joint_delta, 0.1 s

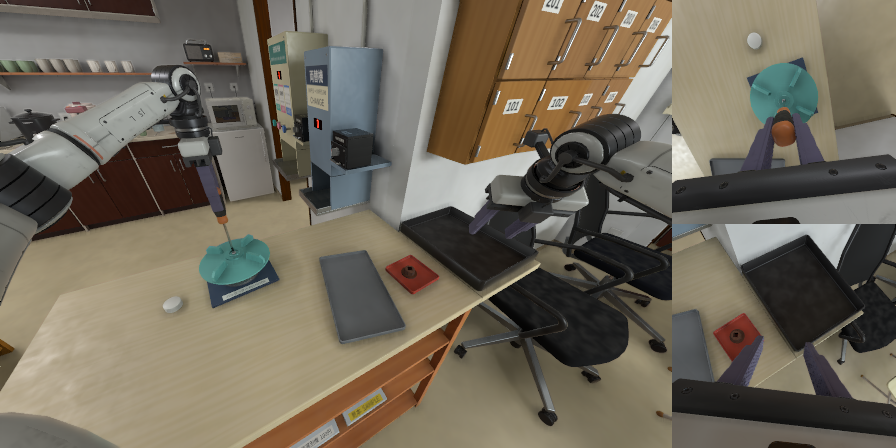R joints 92 25 -76 71 -111 80 36, 682 -139 230, 49 8 -87, 16 -99 0, 66. L joints 102 59 -79 60 -95 111 135, 506 509 255, 0 0 -100, 72 69 0, 28. Torso joints 363. Base. Camera 152 34 531, 77 32 -56, 38 -92 0

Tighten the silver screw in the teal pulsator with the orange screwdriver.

R500500500501500500500500 L500495500494499503518490 B500500500
